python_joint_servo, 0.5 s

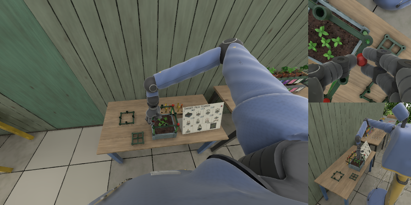R joints 89 33 -112 125 -72 -14 68, 551 -116 305, 1 -1 -100, -37 93 -1, 7, tips 0 -15 177, 15 14 178, -15 13 179. Torso joints 896. Base. Camera 133 -24 1028, 63 -15 -76, -23 -97 0
arm.servo_j([1.561, 0.576, -1.959, 2.187, -1.264, -0.245, 1.195])
arm.gripper.move(0.007)
arm.move_thumb(0.000, -0.015, 0.177)
arm.move_index(0.015, 0.014, 0.178)
arm.move_middle(-0.015, 0.013, 0.179)
torso.move(0.896)
base.move(0.000, 0.000, 0.000)

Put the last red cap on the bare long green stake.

arm.servo_j([1.515, 0.566, -1.983, 2.201, -1.246, -0.297, 1.215])
arm.gripper.move(0.000)
arm.move_thumb(0.000, -0.009, 0.174)
arm.move_index(0.015, 0.009, 0.177)
arm.move_middle(-0.015, 0.008, 0.177)
torso.move(0.905)
